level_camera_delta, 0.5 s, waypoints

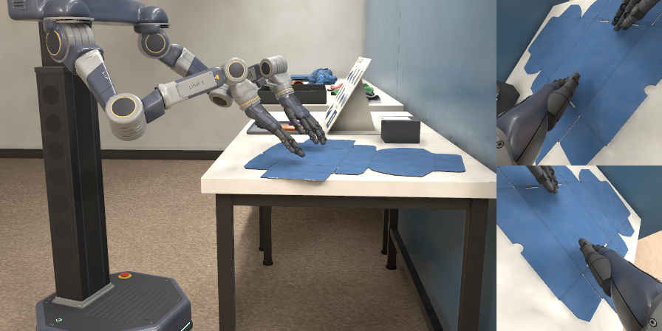R 35 284 1457, -18 98 0, 98 18 0, 28, tips 55 104 74, 26 140 101, 4 153 102, -17 145 97, -40 120 88. L 131 284 1687, -14 98 10, -79 -18 58, 29, tips 56 -104 74, 26 -142 100, 5 -153 102, -18 -145 97, -40 -123 85. Base. Camera 1090, 0 21 98, 100 1 0

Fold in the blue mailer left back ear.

R499523500501501500501t500500500i500500499m500499501r500500500l499502497 L499523500500499500501t500500501i500498496m500500500r500500500l500500500 B501500500
